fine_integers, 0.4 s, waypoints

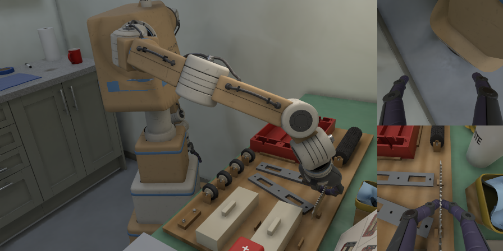R 516 -426 878, 30 49 -82, 85 -52 0, 0, tips 0 -7 145, 0 6 146. L 47 332 463, 9 0 -100, -76 -65 -7, 126, tips 0 75 146, 0 -74 147. Base. Camera 293 -1115 1409, -14 89 -43, 99 11 -9
51644,-42551,87810,-23986,-13442,-7538,0,0,-668,14516,0,624,14627,4688,33208,46342,-28152,13047,-1202,12610,0,7452,14604,0,-7405,14655,0,0,0

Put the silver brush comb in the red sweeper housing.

51786,-38191,92682,-23815,-13548,-7493,0,0,1528,13217,0,-2672,12437,4736,33218,46372,-28152,13047,-1201,12610,0,7458,14600,0,-7410,14652,7,14,1
